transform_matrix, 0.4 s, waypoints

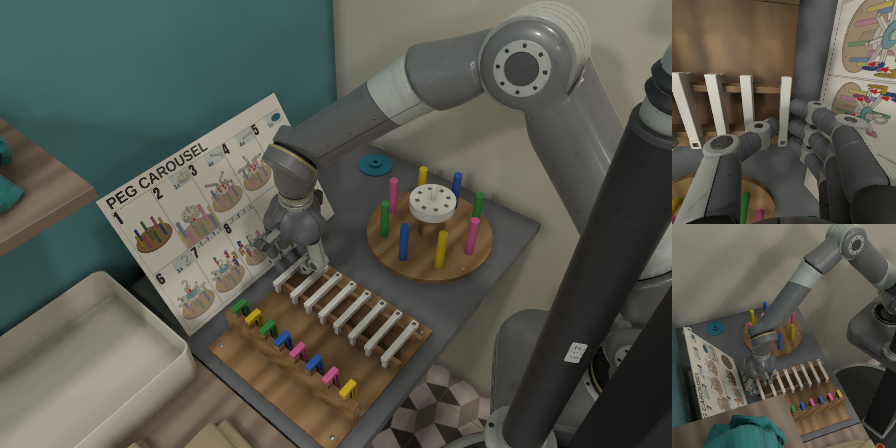R 261 563 44, 5 9 -99, 45 89 10, 11, tips 0 -18 176, 30 15 178, 0 16 178, -30 16 178. Base. Camera -388 292 847, 68 20 -71, 24 -97 -4
matrix: -0.893 0.447 0.046 0.261 0.449 0.889 0.090 0.563 -0.001 0.101 -0.995 0.044; gripper: 0.011; thumb: 0.000 -0.018 0.176; index: 0.030 0.015 0.178; middle: 0.000 0.016 0.178; ring: -0.030 0.016 0.178
base: 0.000 0.000 0.000

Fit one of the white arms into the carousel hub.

matrix: -0.894 0.447 0.040 0.261 0.449 0.889 0.088 0.563 0.004 0.097 -0.995 0.054; gripper: 0.000; thumb: 0.000 0.001 0.168; index: 0.030 0.004 0.174; middle: 0.000 0.006 0.175; ring: -0.030 0.005 0.174
base: 0.001 0.000 0.000
